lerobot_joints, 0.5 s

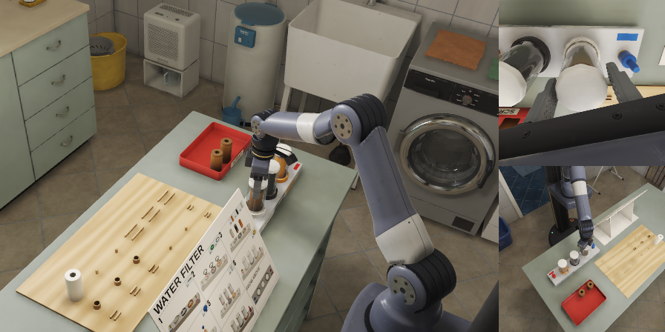R joints 28 52 67 0 61 134, 546 -258 132, 0 0 -100, -30 95 0, 64. Torso joints 592. Base. Camera 155 884 1198, 27 -72 -64, -90 -43 10
{"j1.pos": 28.1, "j2.pos": 52.1, "j3.pos": 66.6, "j4.pos": 0.3, "j5.pos": 61.3, "j6.pos": 134.4, "grip.pos": 58, "t1.pos": 591.7, "forward.pos": 0.0, "left.pos": 0.0, "turn_left.pos": 0.0}

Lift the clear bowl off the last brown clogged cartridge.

{"j1.pos": 28.0, "j2.pos": 52.0, "j3.pos": 66.9, "j4.pos": 0.1, "j5.pos": 60.8, "j6.pos": 135.4, "grip.pos": 22, "t1.pos": 591.7, "forward.pos": 0.0, "left.pos": 0.0, "turn_left.pos": 0.0}
